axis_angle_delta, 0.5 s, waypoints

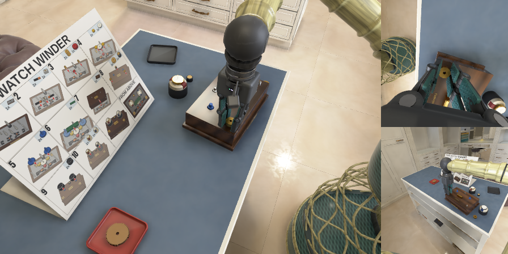R 669 0 90, 0 1 -100, 87 -49 0, 22. Base. Camera 768 517 653, 0 -65 -76, -100 -4 3

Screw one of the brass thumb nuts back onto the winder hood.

position: 0.0 0.0 -0.4; rotation: 0.00 -0.01 -1.00 21.9; gripper: 1.0
base: -0.1 0.0 0.0
